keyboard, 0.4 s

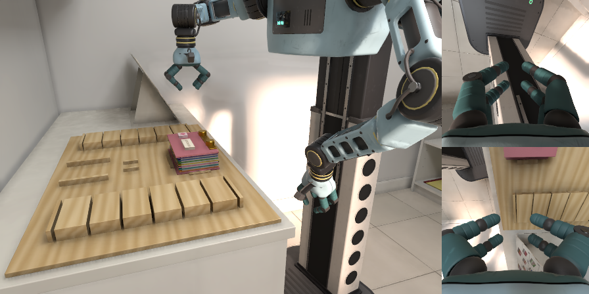R -110 168 1000, -2 100 7, -96 0 -27, 40, tips 19 -28 113, 19 28 112, -19 28 112, -19 -28 112. L 267 461 785, 12 88 45, -62 -29 73, 19, tips 19 18 131, 19 -18 131, -19 -18 131, -19 18 131. Base. Camera 1140, -1 34 94, 100 2 0

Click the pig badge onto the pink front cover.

esc
